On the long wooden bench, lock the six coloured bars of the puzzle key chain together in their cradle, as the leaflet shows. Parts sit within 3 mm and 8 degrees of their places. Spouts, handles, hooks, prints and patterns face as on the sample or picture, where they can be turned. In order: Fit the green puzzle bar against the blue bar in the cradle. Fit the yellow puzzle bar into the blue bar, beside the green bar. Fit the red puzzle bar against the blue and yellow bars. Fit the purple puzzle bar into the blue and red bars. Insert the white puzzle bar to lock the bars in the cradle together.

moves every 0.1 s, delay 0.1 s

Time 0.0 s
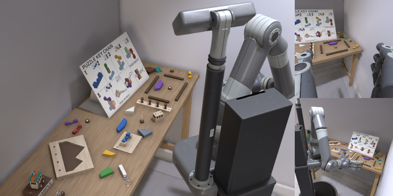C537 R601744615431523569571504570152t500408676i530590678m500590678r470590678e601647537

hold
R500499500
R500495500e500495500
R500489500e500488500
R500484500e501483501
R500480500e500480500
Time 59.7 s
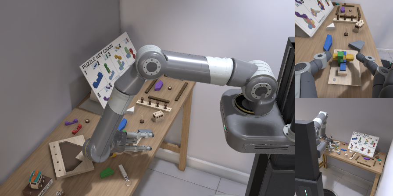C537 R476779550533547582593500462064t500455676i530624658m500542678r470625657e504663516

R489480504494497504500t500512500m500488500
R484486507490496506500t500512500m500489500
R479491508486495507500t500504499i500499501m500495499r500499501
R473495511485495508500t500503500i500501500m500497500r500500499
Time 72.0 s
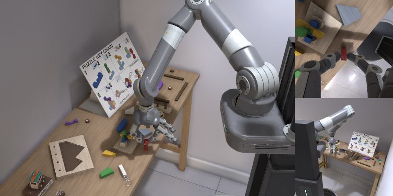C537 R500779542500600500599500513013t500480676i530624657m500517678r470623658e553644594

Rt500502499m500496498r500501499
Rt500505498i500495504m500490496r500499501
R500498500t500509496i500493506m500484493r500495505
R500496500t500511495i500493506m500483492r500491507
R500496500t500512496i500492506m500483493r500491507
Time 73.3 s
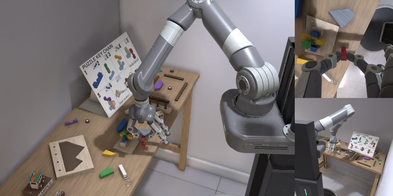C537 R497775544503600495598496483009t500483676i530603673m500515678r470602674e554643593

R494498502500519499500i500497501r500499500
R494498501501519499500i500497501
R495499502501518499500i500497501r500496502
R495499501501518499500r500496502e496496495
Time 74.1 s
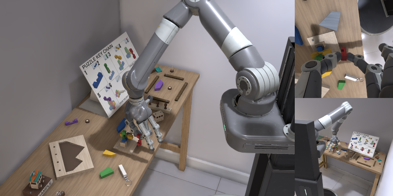C537 R492775546504600494573493432009t500483676i530595676m500515678r470598675e550637587

R496499501501518500500
R497499501501518499500
R497499500501519500500e496494491
R497499500501519500500
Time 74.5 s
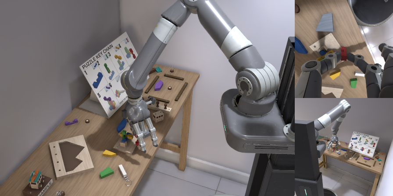C537 R490774546504600495551494414009t500483676i530595676m500515678r470596676e547634583

R497499500501518500500
R497500500502518500500
R497500500502518500500
R498500499501518500500
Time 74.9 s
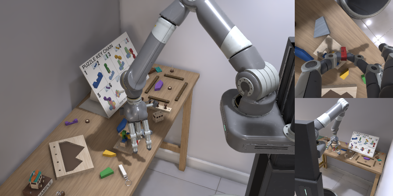C537 R489774546502600496525496403009t500483676i530595676m500515678r470596676e545631578

R498500500501518500500e496495491
R498500500502518500500
R498500499502518500500
R499501499501518500500
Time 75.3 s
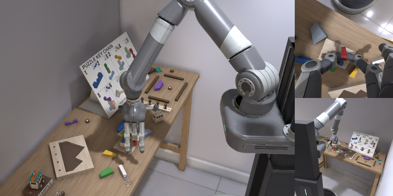C537 R488774546501600498497498400009t500483676i530595676m500515678r470596676e543628573

R499501500501518501500
R498502500501516501500
R498503499501513501500
R498503500501509500500e496500496
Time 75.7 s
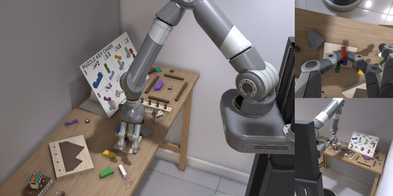C537 R487775546500600499473499404009t500483676i530595676m500515678r470596676e540625567

R499502500501505500500
R500501501500502500500
hold
hold
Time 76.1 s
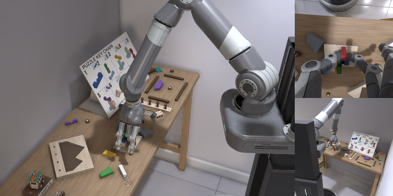C537 R486776546500600500461500408009t500483676i530595676m500515678r470596676e539625566

R494501503498500501500
R489502506497500502500
R489502506
R491502503
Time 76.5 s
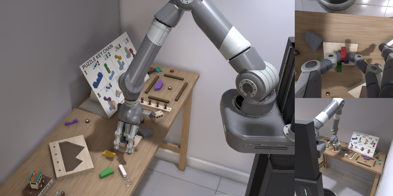C537 R484776547499600498461497408009t500483676i530595676m500515678r470596676e540627569

R495501501
R499501502
R501500504
R502500505
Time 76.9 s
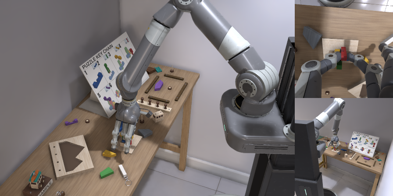C537 R482777548498600497461497408009t500483675i530595676m500515678r470596676e539629570

R502500504
R501499504
R497499504
R494500503
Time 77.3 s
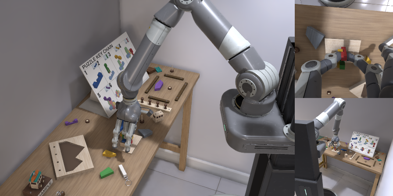C537 R482777550498600497461497408009t500483676i530595676m500515678r470596676e540629571

R494501503
R495500502
hold
R499500501
